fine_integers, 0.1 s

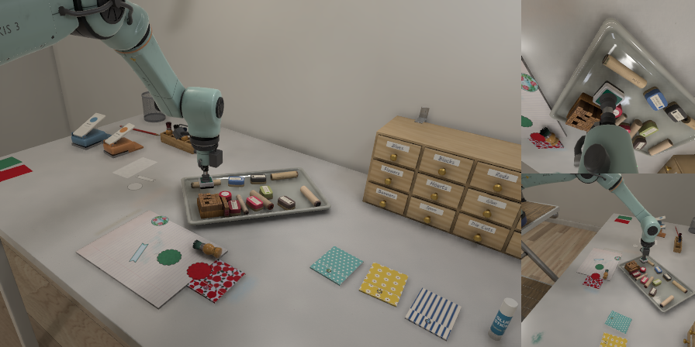R 933 132 46, 0 0 -100, 98 21 0, 0. Camera 334 -448 521, 72 50 -48, 59 -81 4
93287,13163,4634,-19761,-24392,1,0

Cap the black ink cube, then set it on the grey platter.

93365,13170,3212,-19795,-24382,-12,0
